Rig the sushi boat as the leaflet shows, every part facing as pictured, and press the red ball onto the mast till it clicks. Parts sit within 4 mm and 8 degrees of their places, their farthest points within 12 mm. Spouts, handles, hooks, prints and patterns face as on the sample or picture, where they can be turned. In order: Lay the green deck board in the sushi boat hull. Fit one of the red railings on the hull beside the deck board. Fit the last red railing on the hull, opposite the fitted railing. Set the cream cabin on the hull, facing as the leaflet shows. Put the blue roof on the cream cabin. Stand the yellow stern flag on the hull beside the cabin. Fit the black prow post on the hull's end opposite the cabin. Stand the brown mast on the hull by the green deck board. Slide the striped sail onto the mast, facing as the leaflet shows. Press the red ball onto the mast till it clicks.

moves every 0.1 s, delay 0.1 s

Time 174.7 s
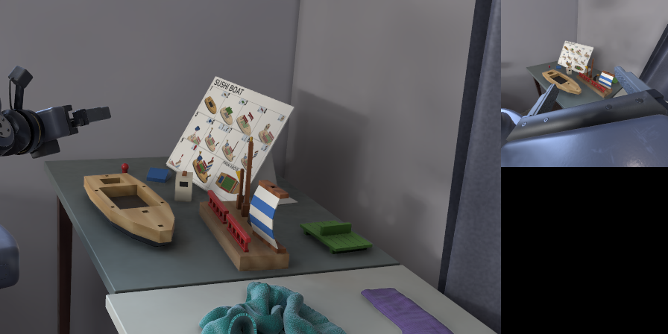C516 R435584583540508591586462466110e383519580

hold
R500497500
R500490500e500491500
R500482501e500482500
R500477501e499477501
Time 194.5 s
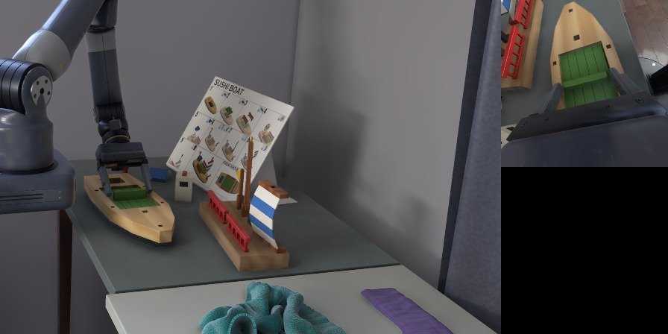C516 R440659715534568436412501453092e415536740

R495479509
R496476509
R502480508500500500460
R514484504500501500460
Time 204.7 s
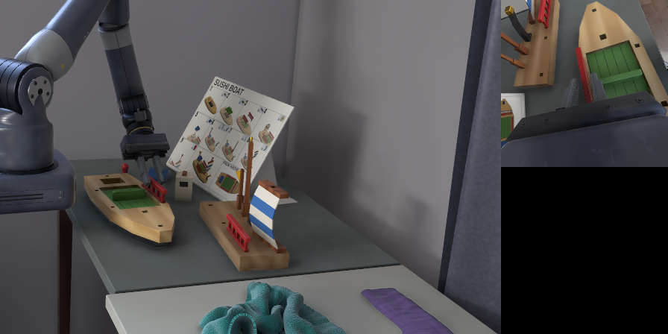C516 R454653722535569437412501453026e421534735

R500480503502501499500
R509483493503503499500
R518485483503504500510
R527486473504505501500
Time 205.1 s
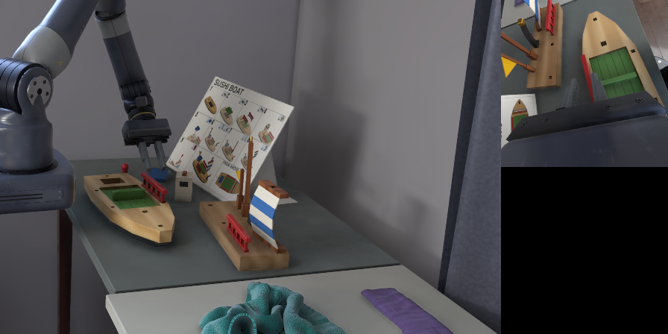C516 R456645721533571438411503455026e418527730

R532487467504505501500
R536488463504505501500
R538490462504505501500
R538493462504505501500
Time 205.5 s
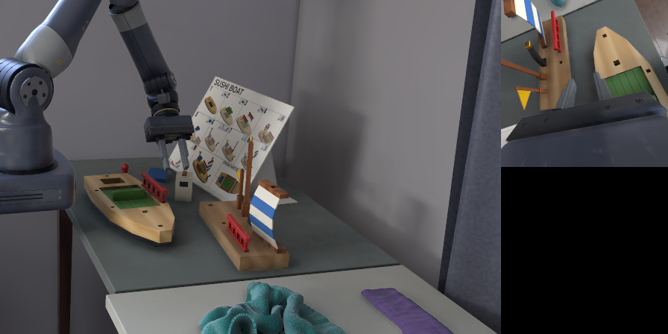C516 R470639707527575440407504463036e425521716

R538495461503504500500
R537497462502503499500
R538499462502503499500
R538504462502502500500
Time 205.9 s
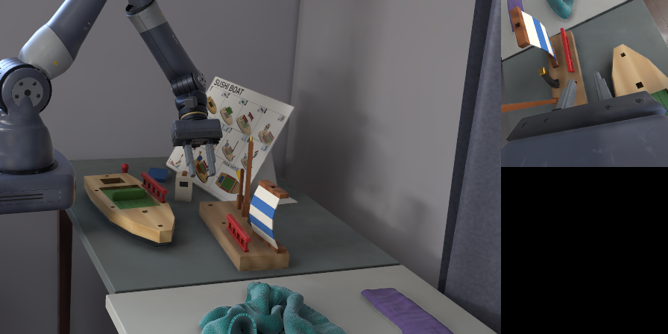C516 R487637690523578442405505469036e434520704

R538508462
R533513467500500501500
R526518473500499502500
R516521483499499502500
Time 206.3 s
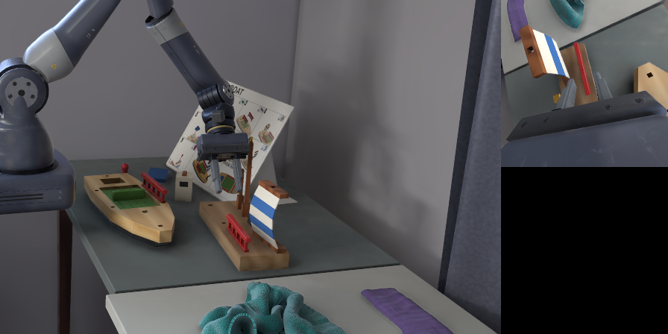C516 R503643673521579442405503470036e446526693

R509521491499499502500
R503513497
R500504499500500500500
hold
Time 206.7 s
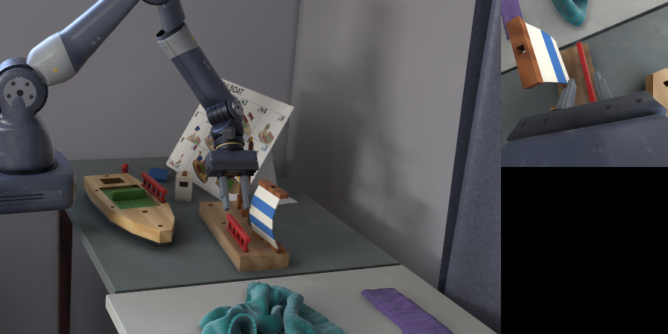C516 R506649671520579442405501469036e451531693

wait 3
R499499500
hold
R499499500
hold
hold
R499507498
R500514496
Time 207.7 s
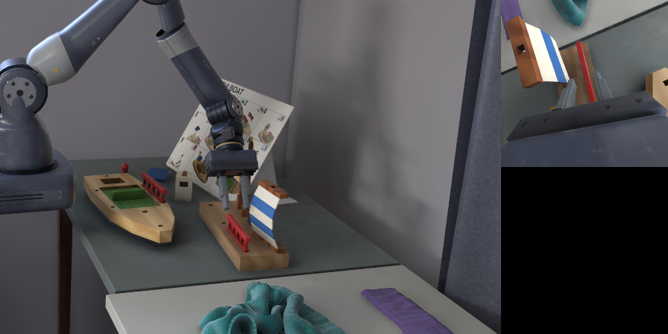C516 R506649671520579442405501469036e451531693

R500518496
R500518497
R499516498
R499513500500500500464
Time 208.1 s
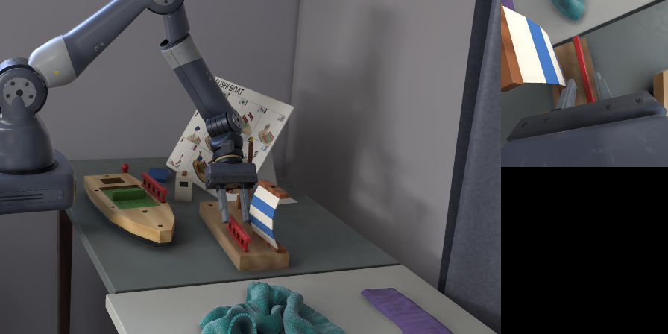C516 R506657670520579442405501469036e455536693

R499508500
R499503500
hold
hold
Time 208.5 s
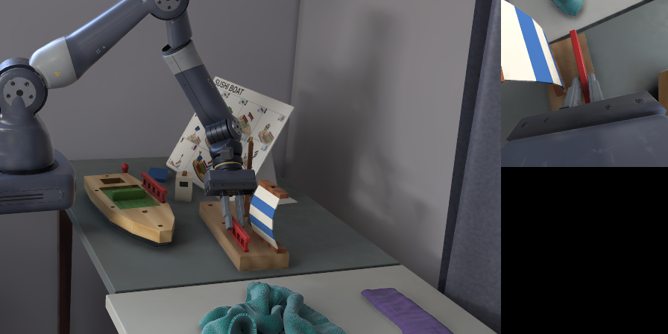C516 R506660670520579442405501469013e457539694

hold
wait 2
R500491499
R499482499
R496477497
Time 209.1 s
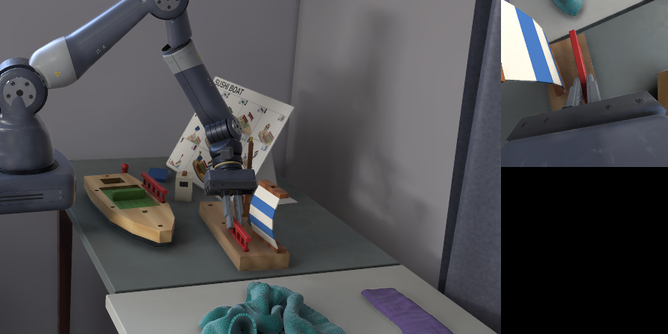C516 R506659670520579442405501469011e456538693

R491477494
R481478490500499500500
R469481488
R458485492500498500500
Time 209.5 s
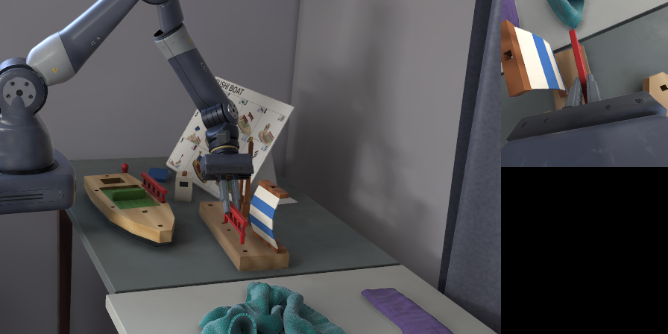C516 R502649668520579442405501469011e450529691

R450488498500497501500
R447490507500497501500
R448492513500498500500
R451494519500498500500
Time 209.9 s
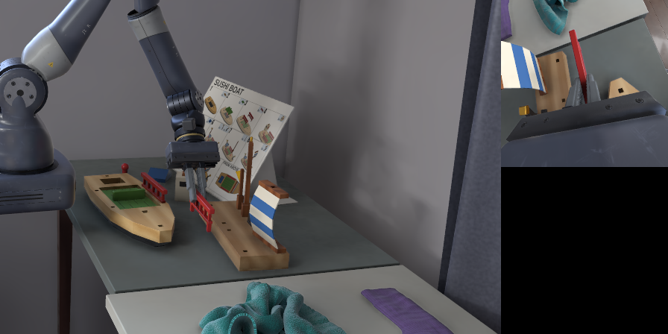C516 R482644667522579443406501465011e439519691

R453496523500497501500
R453497527500497501500
R455498529500498500500
R457499532500498500500
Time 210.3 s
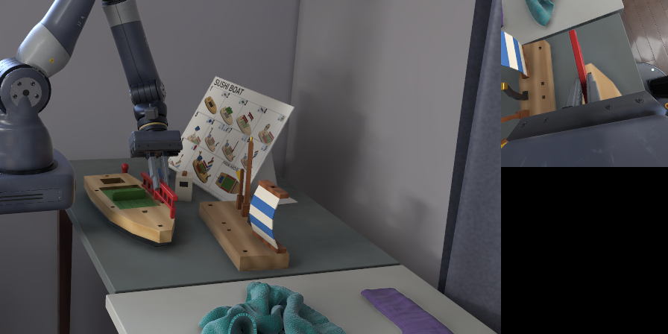C516 R461642677525579444408501461011e427514699

R459500533500497501500
R460502535500497501500
R461502536500498500500
R462504538501498500500
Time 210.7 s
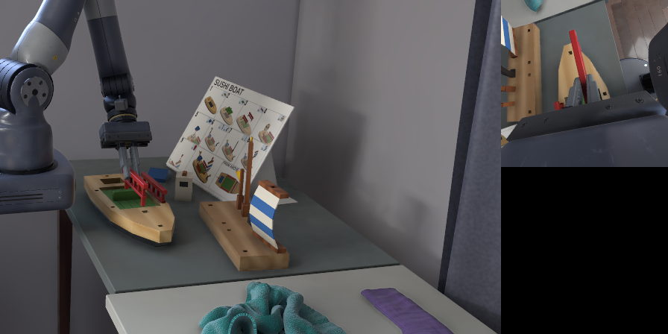C516 R443642692527579445410501457011e416513711

R465505538501498501500
R470508535500498501500
R475510530
R484513519
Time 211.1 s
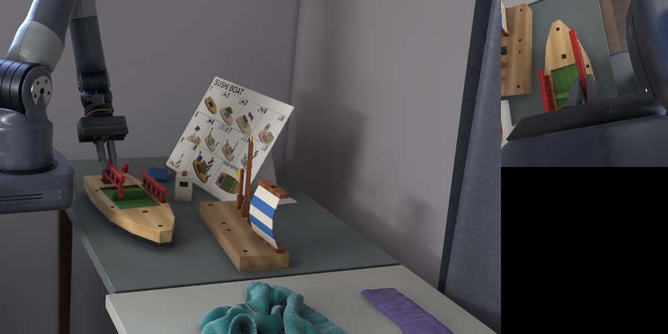C516 R428644708529579446411501454011e404515722

R492515510
R498510504
hold
hold
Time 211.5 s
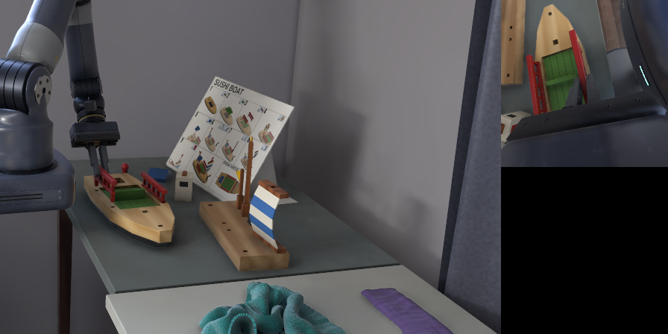C516 R423649714529579446411500454011e402520729

hold
hold
hold
R500500498
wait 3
R501501499
